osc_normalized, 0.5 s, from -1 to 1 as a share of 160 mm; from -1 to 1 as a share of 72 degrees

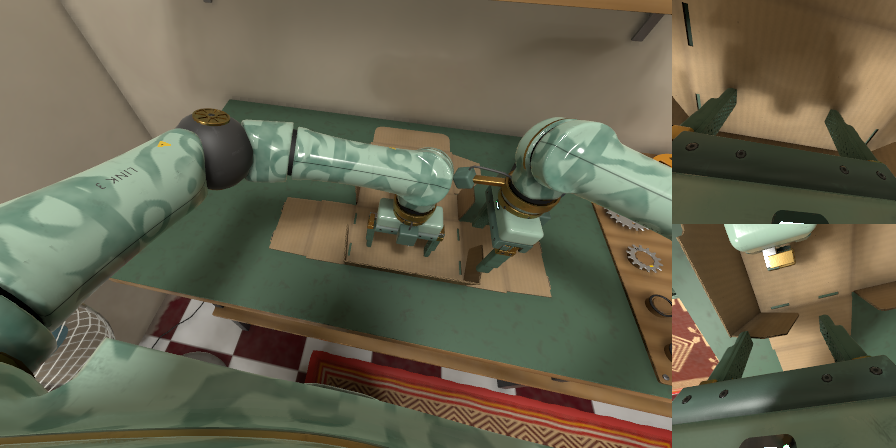R 433 -189 93, -1 1 -100, 100 1 -1, 82. L 446 -53 15, 0 0 -100, 1 -100 0, 109. Base. Head 12 57. Camera 137 16 529, 54 11 -83, 21 -98 0

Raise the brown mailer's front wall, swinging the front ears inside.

[0.150, 0.009, -0.051, 0.003, 0.000, 0.001, -0.43, 0.000, 0.000, 0.000, 0.000, 0.000, 0.000, -1.00, 0.000, 0.000, 0.000, 0.000, 0.000]
